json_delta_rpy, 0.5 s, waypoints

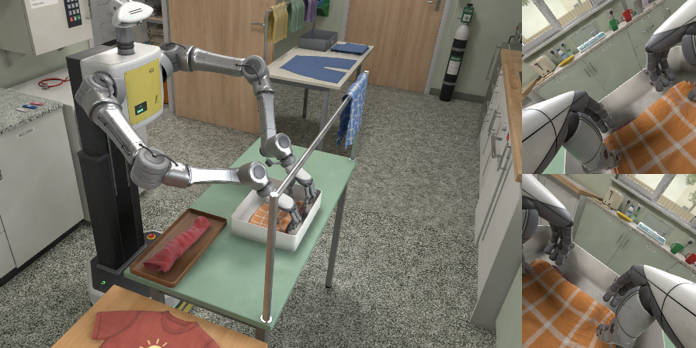R 788 -126 869, 3 9 -100, 99 11 4, 39, tips 14 23 134, 25 78 136, 6 78 135, -12 78 131. L 787 24 869, 3 -8 -100, -100 9 -3, 38, tips 14 -24 134, 25 -78 135, 7 -78 135, -12 -78 131. Base. Camera 1198 -1370 1847, -33 79 -51, 92 40 4

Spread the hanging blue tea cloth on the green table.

{"right": {"position": {"x": 0.4, "y": -1.1, "z": 2.3}, "rotation": {"roll": 0.0, "pitch": -0.3, "yaw": 0.0}, "thumb": {"thumb_x": 0.0, "thumb_y": 0.1, "thumb_z": 0.0}, "index": {"index_x": 0.1, "index_y": -0.2, "index_z": 0.0}, "middle": {"middle_x": 0.0, "middle_y": 0.1, "middle_z": 0.0}, "ring": {"ring_x": 0.0, "ring_y": 0.1, "ring_z": 0.0}}, "left": {"position": {"x": -0.1, "y": 1.0, "z": 1.4}, "rotation": {"roll": 0.0, "pitch": -0.3, "yaw": 0.0}, "grip": 0.36, "thumb": {"thumb_x": 0.2, "thumb_y": -0.1, "thumb_z": 0.0}, "index": {"index_x": 0.1, "index_y": -0.3, "index_z": 0.3}, "middle": {"middle_x": 0.0, "middle_y": -0.1, "middle_z": 0.0}, "ring": {"ring_x": 0.0, "ring_y": -0.1, "ring_z": 0.0}}, "base": {"forward": 0.0, "left": -0.1, "turn_left": 0.0}}
